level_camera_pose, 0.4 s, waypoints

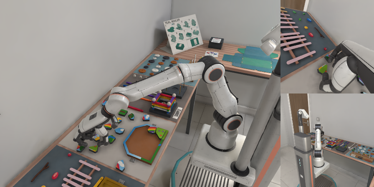R -235 768 668, -3 100 -7, -100 -4 -4, 25, tips 24 34 155, 24 99 156, 9 62 105, -14 57 94, -30 55 84. Camera 787, -1 57 82, 100 1 0
R441692417497600493400496496025t500500500i500500500m500500500r500500500l500500500

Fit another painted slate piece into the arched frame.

R441695417497600493400496496018t501506500i501495500
